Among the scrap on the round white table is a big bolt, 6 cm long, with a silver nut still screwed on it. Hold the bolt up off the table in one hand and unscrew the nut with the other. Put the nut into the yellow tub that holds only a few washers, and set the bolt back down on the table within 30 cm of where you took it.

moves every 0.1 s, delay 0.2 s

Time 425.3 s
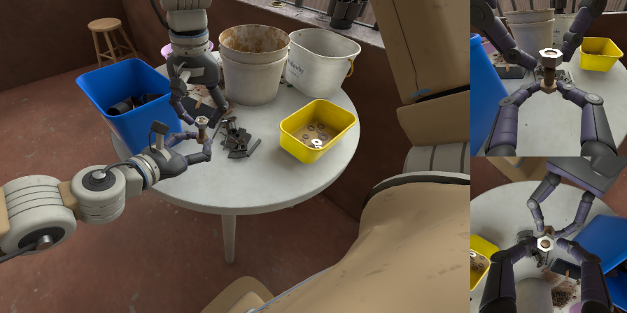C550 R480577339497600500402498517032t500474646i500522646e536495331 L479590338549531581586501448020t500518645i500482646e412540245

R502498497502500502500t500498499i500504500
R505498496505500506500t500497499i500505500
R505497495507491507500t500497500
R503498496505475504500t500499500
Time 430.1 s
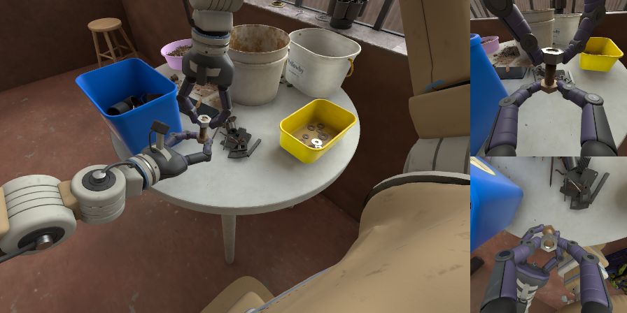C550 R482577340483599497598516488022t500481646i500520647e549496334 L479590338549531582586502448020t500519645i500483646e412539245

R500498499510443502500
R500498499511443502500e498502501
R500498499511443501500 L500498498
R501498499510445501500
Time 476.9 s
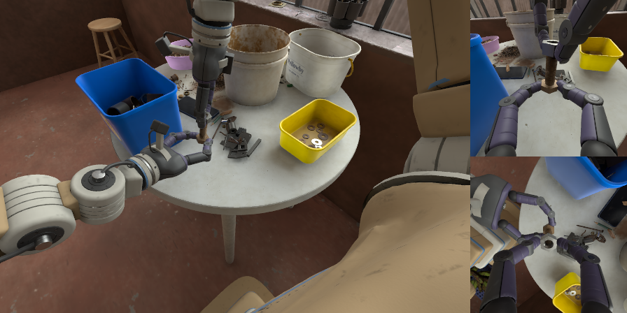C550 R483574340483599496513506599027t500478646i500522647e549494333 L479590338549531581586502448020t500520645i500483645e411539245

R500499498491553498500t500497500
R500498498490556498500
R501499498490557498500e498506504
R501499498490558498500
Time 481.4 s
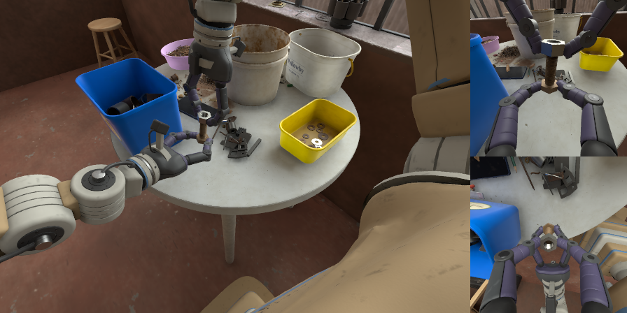C550 R483574340482598496581512442022t500481645i500519646e550495334 L479590338549531582586502448020t500520645i500483645e411539245

R500498498509451502500e498502502
R500497498509453502500
R500497499509451502500
R500497498509447502500e498501500
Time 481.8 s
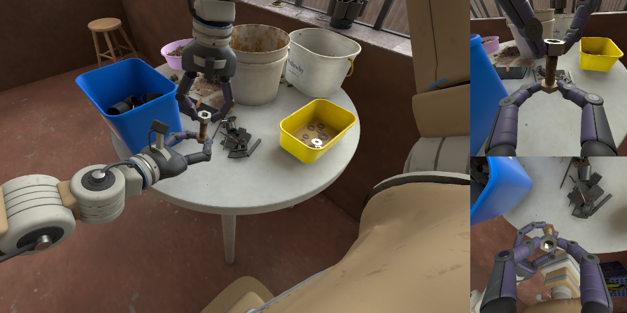C550 R483574340482598496597518516022t500481646i500519646e550495334 L479590338549531582586502448020t500520645i500483645e411539245

R500497498510445502500
R501498499511443503500
R501497499511443502500
R500497498509447502500
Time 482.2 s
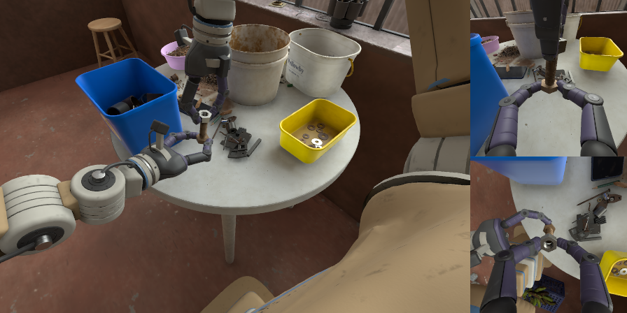C550 R483573340482598496560514578022t500481645i500519646e550495333 L479590338549531581586502448020t500520645i500483645e411539245

R500498498508452501500
R500498498505470501500
hold
hold
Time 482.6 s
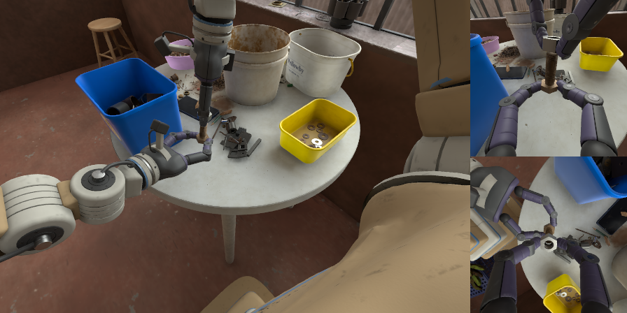C550 R483573340483598495489503599022t500481645i500519646e550493332 L479590338549531582586502448020t500520645i500483645e411539245

hold
hold
R508494501500504504500
R517490503499508508500e534512509
R525492505498511511500e548523514
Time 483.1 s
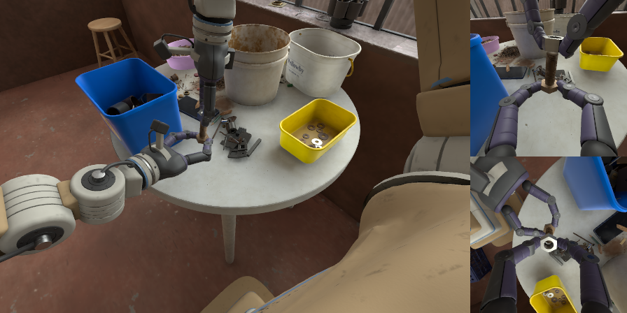C550 R483573340483598495479501598022t500481645i500519646e550492331 L479590338549531582586502448020t500520645i500483645e411539245

R527499507497512513500e553533514
R528504507496513513500e554540511 L499502499
R528505506495513513500e552543505 L499505498501500499500
R528505506495513513500 L499506498
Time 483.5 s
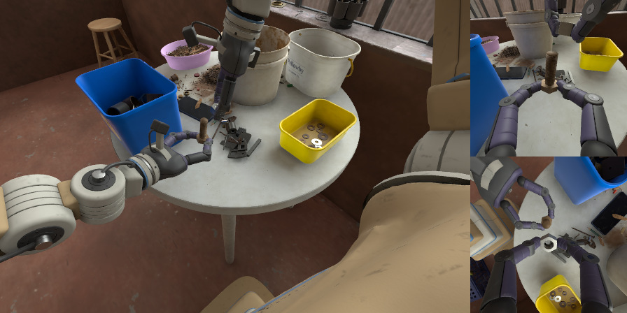C550 R491571342468595496492502600022t500481645i500519646e569501336 L479590338549531582586502448020t500520645i500483645e411539245

R528506506496513514500 L499507498501499499500
R528506506496514513500 L499507498500499499500
R529506506496514511500 L499508498500499498500
R531506507497516510500 L499508499
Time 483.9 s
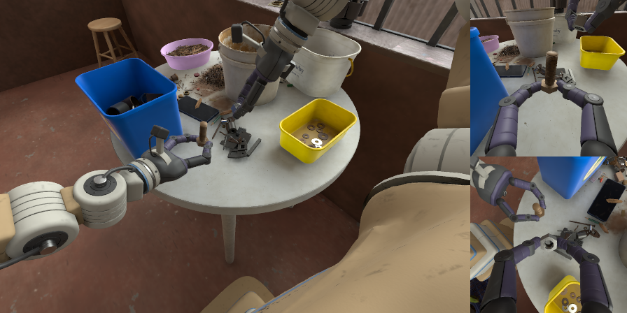C550 R502573346449586497510509599022t500481645i500519646e591519336 L479593338549530582586501449020t500520645i500483645e411542245

R533506507497517508500 L499509499501500499500
R534506507498518504500e522534478 L499508498501500499500e504509502
R534505508499519502500e519523477 L498508498e504506502
R535505508499519498500e515512480 L499507498501499498500e505506502
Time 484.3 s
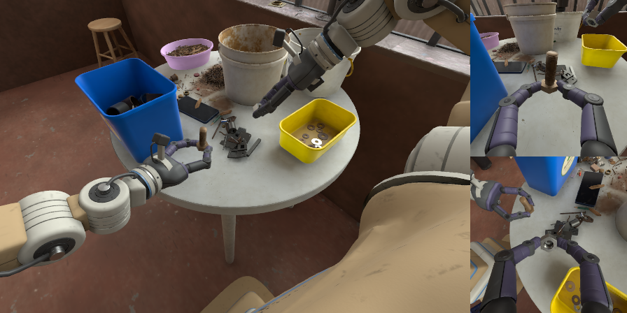C550 R514576350437577505529517594022t500481645i500519646e605540328 L478597338549529582586500449020t500520645i500483645e411546245

R533503508499519496500e511505484 L499507498
R531503507499519494500e509497487 L499507499
R530502507500518493500e509488489 L499506499500500499500
R530502507500518492500e509482490 L500506498
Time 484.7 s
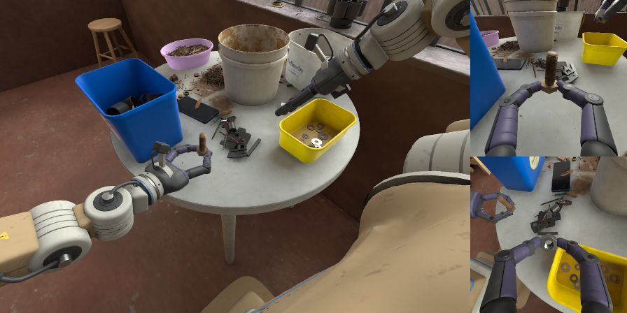C550 R528579354440578521554519582022t500481645i500519646e612547319 L478601338549527583587498450020t500519645i500483645e412549245

R530502507500518492500e507479489 L499505498501499499500
R529502507500518493500e505479490 L499505498
R529502507500518493500e504477491 L499504499
R528501507500517493500e501477494 L500504499500500499500
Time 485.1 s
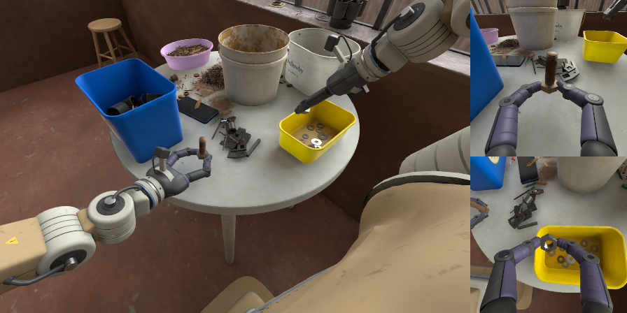C550 R542581358456583534575513565022t500481645i500519646e616541314 L478604338549527583587498450020t500519645i500483645e413552245

R525501506500515493500e500480497 L500503498
R516500503500510495500e499489501
R506499500e500495501 L499499499
Re498499503 L500499499
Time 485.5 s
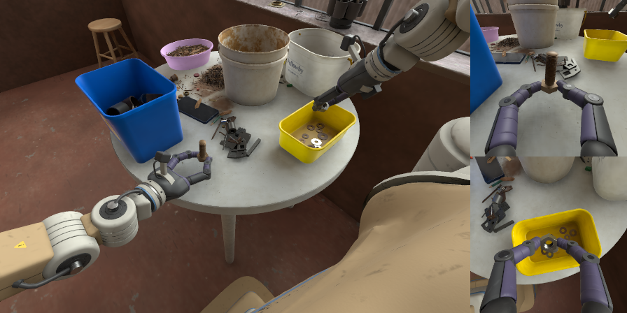C550 R553582362473586543589505545022t500481645i500519646e618532311 L477606338549526584587497451020t500519645i500483645e414554245

hold
hold
hold
hold
